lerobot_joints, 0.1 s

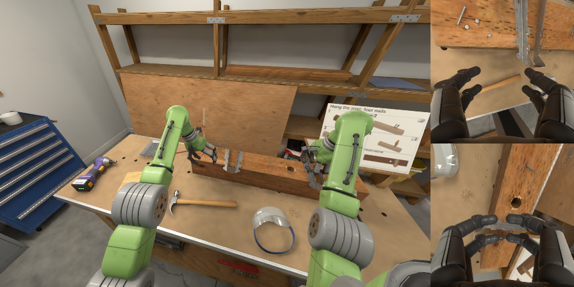R joints 31 8 92 26 69 -149 35, 535 -429 235, 26 0 -97, 97 -1 26, 12, tips 18 -14 131, 18 14 131, -18 14 131, -18 -13 130. L joints -10 31 78 1 68 -128 134, 620 13 209, 4 -37 -93, -31 -89 34, 76, tips 18 46 146, 18 -46 146, -18 -47 146, -18 46 146. Torso joints 743. Base. Camera 121 -5 702, 78 -4 -62, -5 -100 0
{"right_j1.pos": 30.8, "right_j2.pos": 7.8, "right_j3.pos": 92.5, "right_j4.pos": 26.2, "right_j5.pos": 69.0, "right_j6.pos": -148.9, "right_j7.pos": 34.6, "right_grip.pos": 9, "right_thumb_x.pos": 18.4, "right_thumb_y.pos": -14.2, "right_thumb_z.pos": 130.6, "right_index_x.pos": 18.4, "right_index_y.pos": 13.8, "right_index_z.pos": 130.8, "right_middle_x.pos": -18.4, "right_middle_y.pos": 13.8, "right_middle_z.pos": 130.8, "right_ring_x.pos": -18.4, "right_ring_y.pos": -13.5, "right_ring_z.pos": 130.0, "left_j1.pos": -9.8, "left_j2.pos": 30.7, "left_j3.pos": 78.2, "left_j4.pos": 1.1, "left_j5.pos": 67.5, "left_j6.pos": -128.2, "left_j7.pos": 134.1, "left_grip.pos": 60, "left_thumb_x.pos": 18.4, "left_thumb_y.pos": 46.1, "left_thumb_z.pos": 146.3, "left_index_x.pos": 18.4, "left_index_y.pos": -45.8, "left_index_z.pos": 146.4, "left_middle_x.pos": -18.4, "left_middle_y.pos": -46.6, "left_middle_z.pos": 146.1, "left_ring_x.pos": -18.4, "left_ring_y.pos": 46.4, "left_ring_z.pos": 146.3, "t1.pos": 742.7, "forward.pos": 0.0, "left.pos": 0.0, "turn_left.pos": 0.0}

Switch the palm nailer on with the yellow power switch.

{"right_j1.pos": 31.1, "right_j2.pos": 8.0, "right_j3.pos": 92.2, "right_j4.pos": 26.2, "right_j5.pos": 69.1, "right_j6.pos": -148.8, "right_j7.pos": 34.3, "right_grip.pos": 10, "right_thumb_x.pos": 18.4, "right_thumb_y.pos": -13.5, "right_thumb_z.pos": 130.2, "right_index_x.pos": 18.4, "right_index_y.pos": 13.6, "right_index_z.pos": 130.2, "right_middle_x.pos": -18.4, "right_middle_y.pos": 13.6, "right_middle_z.pos": 130.2, "right_ring_x.pos": -18.4, "right_ring_y.pos": -13.7, "right_ring_z.pos": 130.2, "left_j1.pos": -10.0, "left_j2.pos": 30.7, "left_j3.pos": 78.3, "left_j4.pos": 1.1, "left_j5.pos": 67.4, "left_j6.pos": -128.2, "left_j7.pos": 134.3, "left_grip.pos": 60, "left_thumb_x.pos": 18.4, "left_thumb_y.pos": 46.2, "left_thumb_z.pos": 146.3, "left_index_x.pos": 18.4, "left_index_y.pos": -46.1, "left_index_z.pos": 146.4, "left_middle_x.pos": -18.4, "left_middle_y.pos": -47.1, "left_middle_z.pos": 146.1, "left_ring_x.pos": -18.4, "left_ring_y.pos": 46.2, "left_ring_z.pos": 146.3, "t1.pos": 742.8, "forward.pos": 20.0, "left.pos": 53.5, "turn_left.pos": 1.0}
